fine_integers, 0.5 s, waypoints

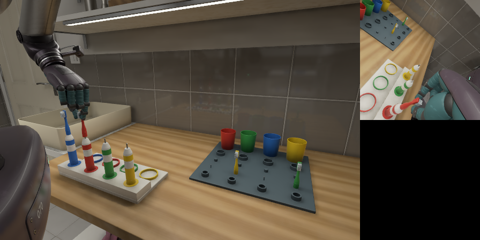R 220 367 207, -1 0 -100, 50 -86 0, 4, tips 15 32 124, 16 57 126, 6 45 63, -10 43 56, -22 42 51. Base. Camera 196 -241 351, 46 84 -29, 87 -49 -3
22012,36685,20739,30322,8195,-89,356,1481,3230,12419,1608,5686,12566,634,4486,6308,-989,4318,5569,-2186,4156,5087,0,0,0

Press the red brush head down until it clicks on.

21912,36614,20723,30325,8192,-90,2173,1478,2146,12433,1450,7232,12570,636,4330,7396,-984,4064,6349,-2183,4013,5761,47,51,2
